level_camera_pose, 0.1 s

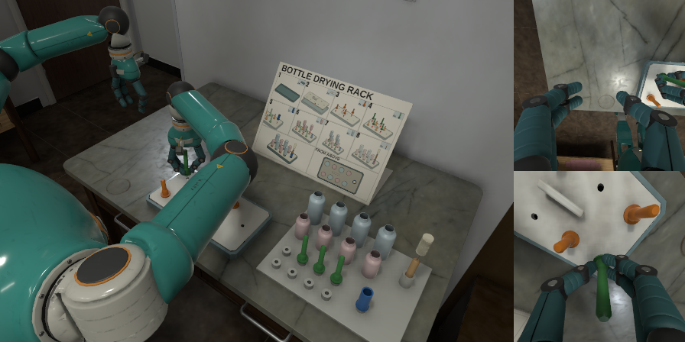R -193 682 793, -5 100 -1, -100 -5 -1, 7, tips 0 -12 145, 12 11 146, -12 13 147. L -350 545 915, -1 100 1, 81 1 -59, 49, tips 0 33 145, 12 -33 146, -12 -33 147. Base. Camera 1508, 1 66 75, 100 -1 0
R452670448495600499400495499007t500500500i500500500m500500500 L412636479499600501581501441049t500500500i500500500m500500500 B500500500

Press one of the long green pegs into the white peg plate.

R452670448495600499400495499000t500507497i500496498m500491497
